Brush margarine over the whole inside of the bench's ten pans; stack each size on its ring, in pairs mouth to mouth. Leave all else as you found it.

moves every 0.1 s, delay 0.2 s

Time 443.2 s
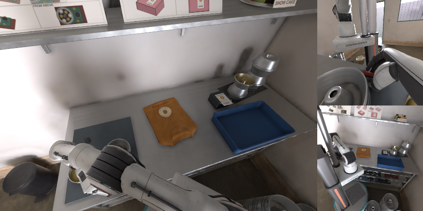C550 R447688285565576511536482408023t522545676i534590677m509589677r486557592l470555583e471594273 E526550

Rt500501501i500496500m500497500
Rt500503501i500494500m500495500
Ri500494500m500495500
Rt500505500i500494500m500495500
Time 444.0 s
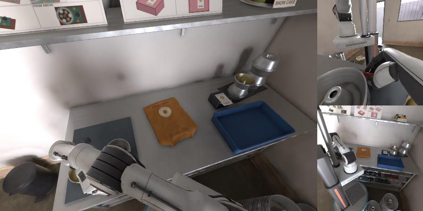C550 R447688285564576511536482408014t522549677i534582679m509585678r486557594l470555585e471593273 E526550

R502501501m500493499
Rm500493499
Rm499492499
Rt500500501m499492499
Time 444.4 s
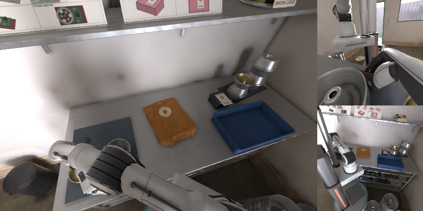C550 R447688285564576510536482408012t521548676i534581678m510582679r486557594l470555585e471594273 E526550

Rt501510497i499495498m499493496r500500498l500500498
Rt502521493i498490496m499488493r500500496l500500496
R502499502t503527490i497487495m498485491r500500496l501500496
R501486501r500500496l501501496
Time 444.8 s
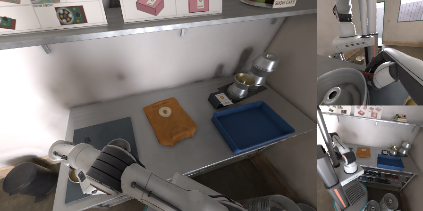C550 R447688285564576510536482408011t521548677i534580678m510580680r486557594l470555584e471594273 E526550

R498472499500500502500t502521493i498489496m499488494r500500496l501501496
R488466494497502510500t502518494i498490497m500490495r500501496
R478469489493504517500r500501496l500501497
R469473486491503522500t502521493i498489496m499489495r500501496l500501497
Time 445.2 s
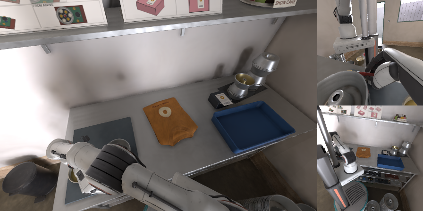C550 R447682285564576511536482408007t521550676i533580677m508578678r486557588l470556579e472589272 E526550

R462475486492501526500t502524491i498488495m499488494r499501496l500501497
R459471492494499529500t502521493i498489496m499489495r499501496l500501497
R458465500497497530500t502524492i497488496r499501497
R460457509500496530500t502525491m499488494r500502498l500501498
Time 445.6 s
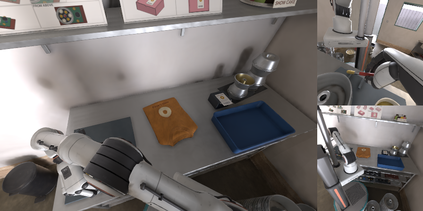C550 R434672280542591501538484409007t521550676i534579678m509578678r486558583l470557575e478576270 E526550

R463456514502495528500r500502499l500501499
R465465516501495526500i498487495r500502499
R468480514500496522500
R474493511500497517500
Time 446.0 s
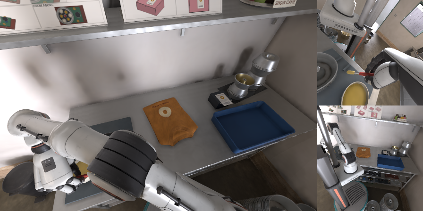C550 R412654282495600500547502412007t521550676i533579678m509578678r486560580l469559572e486564268 E526550

R482499506501497511500
R492501503501499506500
hold
R502499500500500501500
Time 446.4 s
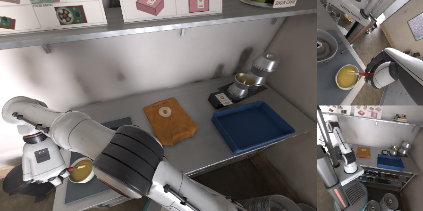C550 R399649286471596499550514414007t521550676i534579678m509578678r486561579l469559572e488562269 E526550

R501499500t501518494i498491496m500492496r499501499
Rt501517495i498491497
Rt501517494
hold
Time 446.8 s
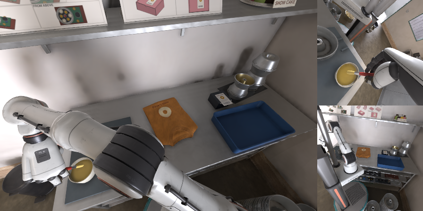C550 R398649286468595499550516415007t521550676i534579678m509578678r486561579l469559572e489561269 E526550

hold
hold
R502499499
hold
hold
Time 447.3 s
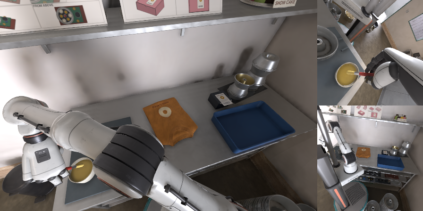C550 R398649286468595499550516415008t521550676i534579678m509578678r485561579l469559572e489561269 E526550

R502500500
hold
R503508502501499500500
R504521504504499500500m499493497
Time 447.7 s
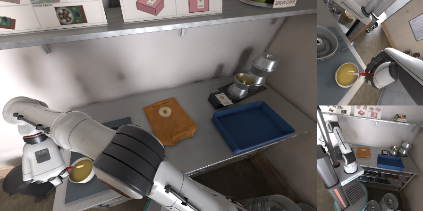C550 R398650286468595499550516415008t521550676i534579678m509578678r485561579l469559572e489561269 E526550

R504527503504499500500
R501521499t501519494m499492497
R496511492t501522493i498489496m499491496
R491503485t501524491i497488495m499489495
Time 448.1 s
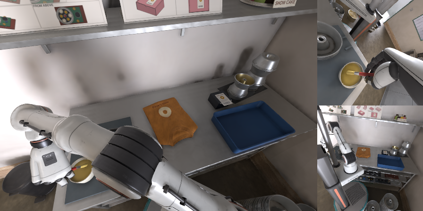C550 R399657288469595502551519416008t521550676i534579678m509578678r485561579l469559572e488562269 E526550

R489500481t501517495i498491497m500492496
R489499481
R489499481
R490499483
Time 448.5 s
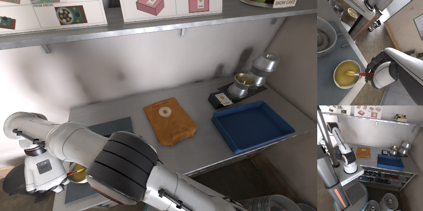C550 R394660281469595503551519416008t520550676i533579678m509579679r485561579l469559572e486564267 E526550

R494493490
R500482499
R506475506t502519493i498491496m499491495
R510474510498500501500t502518494
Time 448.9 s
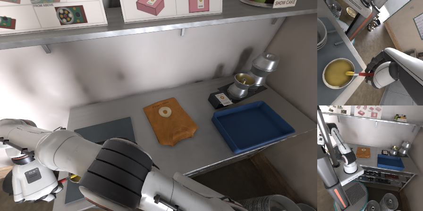C550 R391659275469595503551519416008t520550676i534579678m510579679r485561579l469559572e484565264 E526550

R519477516495500502500t502519494
R529480524492500503500t503521493i498489496m499490495
R538483529490500504500t503524491i497488495m499488494
R543485530489501505500t503525491
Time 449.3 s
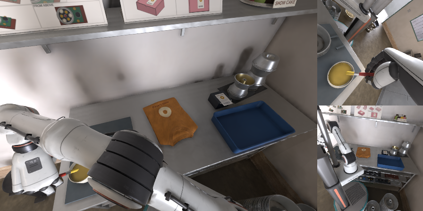C550 R395649279467594500551518416007t520550676i534579677m509579679r485561579l469559572e489560266 E526550

R545486528488502506500
R547487526487502507500i497487495
R549487524488503507500
R549487522489503508500
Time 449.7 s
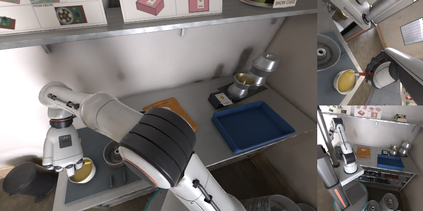C550 R414641292457589484548507412007t520551676i533579677m510579679r485561579l469559572e501552271 E526550

R550490519490504509500
R550495518490504508500
R547499515491504507500
R542502512493504506500
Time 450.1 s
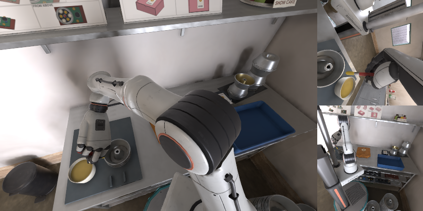C550 R434636300444579474542499409007t520551676i533579677m510579679r485561579l469559572e515545274 E526550

R534503508494503505500
R524502505495502504500
R514502503
R506501500
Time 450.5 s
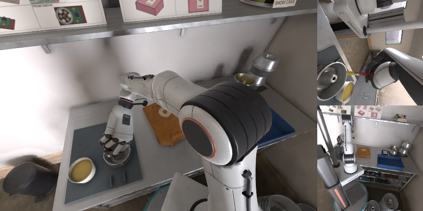C550 R449636305435569469537494407007t520551676i533579677m510579679r485561579l469559572e524543277 E526550

R502500499500500499500t502517494i499491497m499491496
hold
hold
R501512500499501500500
R502525500
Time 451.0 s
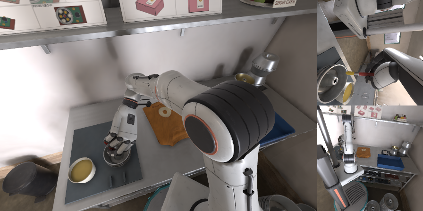C550 R452637305434569469537492407007t520550676i534579677m509579679r485561579l469559572e526543277 E526550

R507527497t503518494i498490497
R515520494t503521493i497489496m499490495
R522510500t503524491i497488495m499488494
R525502512t503525491i497487495
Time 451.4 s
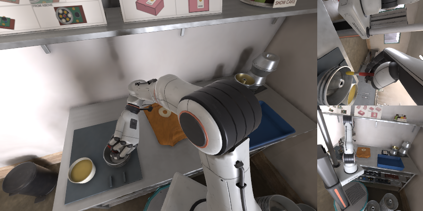C550 R454646304434568468536491407007t521550676i534579678m509579679r485561579l469559572e525545280 E526550

R520499527500500500500
R510500538
R496500541
R485500538
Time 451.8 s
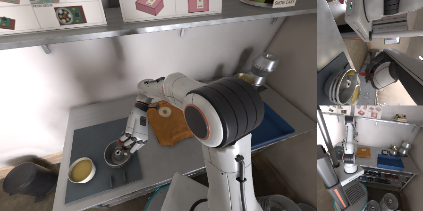C550 R462647310433568468536492407007t520550676i534579678m509579679r485561579l468559572e527546284 E526550

R473500530
R464499522
R458499508
R457499496
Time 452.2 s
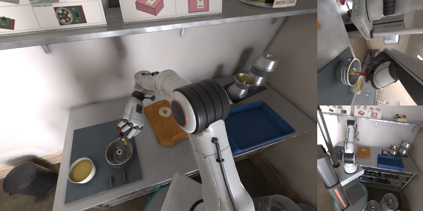C550 R454648328434568467536491407007t521550676i534579678m509578678r485561579l468559572e522555295 E526550

R460498482
R467498472
R478498462
R489498457
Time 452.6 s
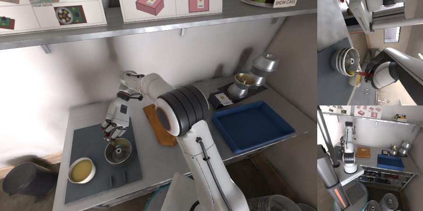C550 R437648325435568468536491407007t521550676i534579678m509578678r485561579l468559572e515561296 E526550

R504498457
R517498459
R529498468
R537499477
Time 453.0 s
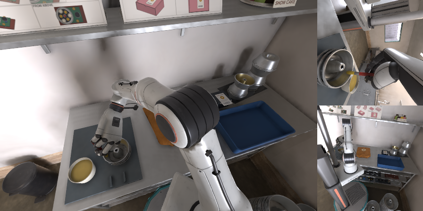C550 R433648310434568469535492407007t521550676i534579678m509578678r485561579l468559572e514553287 E526550

R542499489
R543499501
R539499516
R534500527
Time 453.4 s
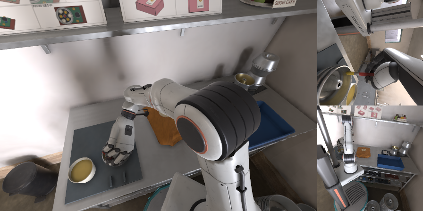C550 R450647300433568470535493407007t520550676i534578677m509579678r485561579l468559572e523544279 E526550

R523500535
R511501540
R495506540
R483511536
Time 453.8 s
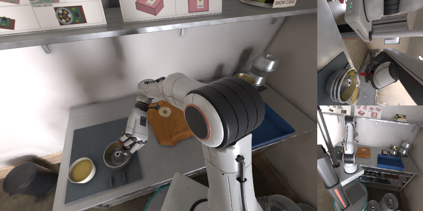C550 R462647312433567468536492407007t520550676i534579678m509578678r485561579l468559572e527546283 E526550

R472513528
R465513518m499490496
R461512506
R463511494
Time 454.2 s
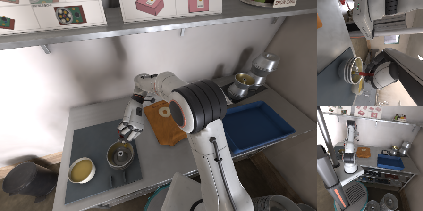C550 R454652326434568467536490407007t521550676i534579678m509578678r485561579l468559572e522556295 E526550

R466506484
R472501476
R481498468
R492498464
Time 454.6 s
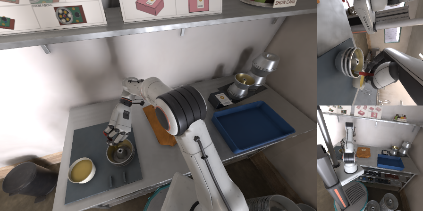C550 R440656324435568467536490407007t522550676i534579678m509578679r485561579l468559572e514562297 E526550

R504498464
R514499466
R524499473
R531499480
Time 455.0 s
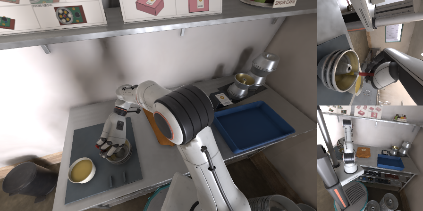C550 R436656309434568469535492407007t520551676i534579678m509579680r485561579l468559572e513555289 E526550

R536499491
R535499500
R522499503
R508500501
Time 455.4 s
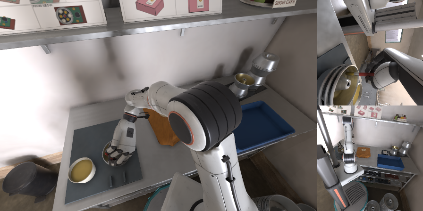C550 R448656302433568469535492407007t520551676i534579678m509579679r485561579l468559572e520548283 E526550

hold
Rt503518494i497490496m499492495
R501499499t503517495m499492496
hold
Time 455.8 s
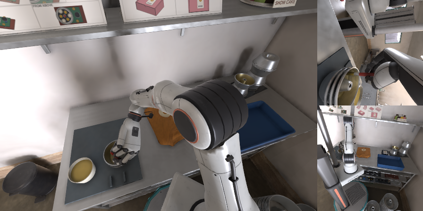C550 R453656302434568469536492407007t520551676i534579678m509579679r485561579l468559572e522547284 E526550

R507499505t504518494m500491496
R518499516t504517494m500492496
R522499526t504520493i498489496m500491495
R515500532t503517495i498490496m499492496
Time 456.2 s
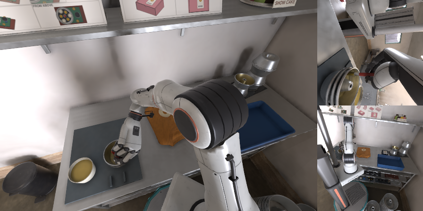C550 R454656303434568468536492407007t520550676i533579678m509579679r485561579l468559572e523547284 E526550

R503500535t503520494i498489496m499491496
R492500534t504522492i498488495m499490495
R482500529t504525491i498486495m500490495
R473500523
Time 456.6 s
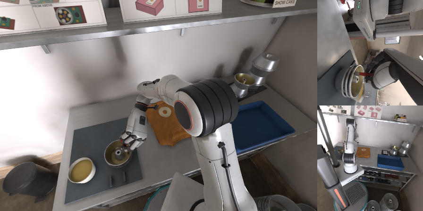C550 R460656316434568468536491407007t521550676i533579678m508578679r485561579l468559572e524552291 E526550

R467500513t503525491i497486494
R465499502501501500500t502525491
R465498490
R470499480
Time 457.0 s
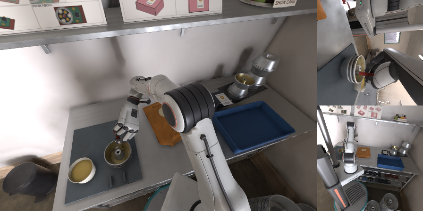C550 R447656327434568467536490407007t522550676i534579678m509578678r485561579l468559572e518561298 E526550

R481497474
R497494473
R510492478
R515491486
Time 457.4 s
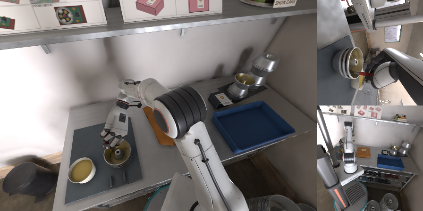C550 R437656319434569468536491407007t521550676i534579677m509578678r485561579l468559572e513561295 E526550

R514488493
R510483498
R505486495t501519494i498489496m499494497
R498496486t501517494i498490496
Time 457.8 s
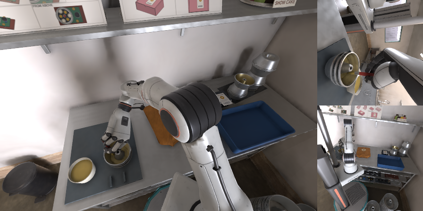C550 R441651313434568469535492407007t521550676i533579677m509578678r485561579l468559572e517554290 E526550

R499506480t502520493i497488496m499493497
R509511481t502517494i498490496m500494497
R518510489t502520493i498488496m500493497
R519504501t502523492i497487495m500491496
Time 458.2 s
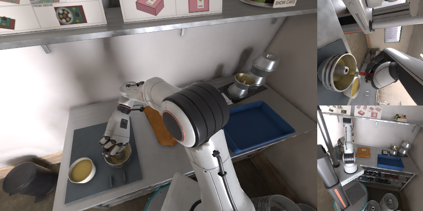C550 R442651308434568469535491407007t521550676i533580678m509578679r485561579l468559572e518551286 E526550

R514495508t503525491i497486495m499490495
R507486508t502522492i497487495m499491496
R507486503t502524492
R514495496t503525490i497486494m500490495
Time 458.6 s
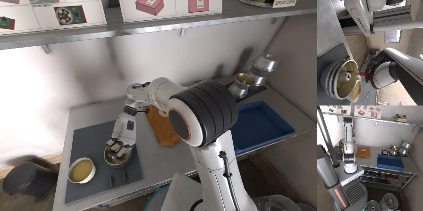C550 R448651308433568469535491407007t521550676i534579678m509578679r485561579l468559572e520549286 E526550

R519505498
R519511508t502519494i498489496m500494497
R511511516m499494497
R499506517t501517494i497490496
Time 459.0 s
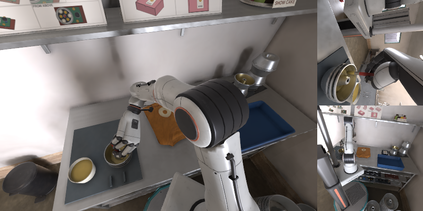C550 R453650308434568469535491407007t521550676i534579677m510578679r485561579l468559572e523547285 E526550

R491496512t502520493i497489496m499493497
R492485504t502519494
R498485504t502520494
R504495512t502518494
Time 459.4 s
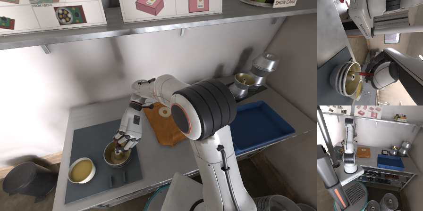C550 R453652315434568468536491407007t521550676i533579677m509578679r485561579l468559572e522551289 E526550

R501506518t502520493
R492512518t502517494i498489496m500493497
R484511510t502520493i497488495m499492496
R483505497t503522492i497487495m499491495
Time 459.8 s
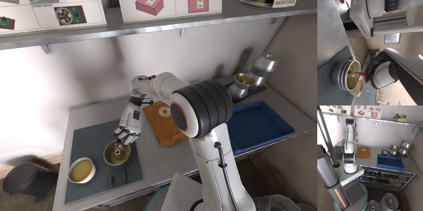C550 R453651321434568468536491407007t521551676i534579678m509579679r485561579l468559572e522553291 E526550

R488495490t503525491i497486495m499490495
R495485490
R499478496t503522492i497487495m500491496
R500476505t503524491
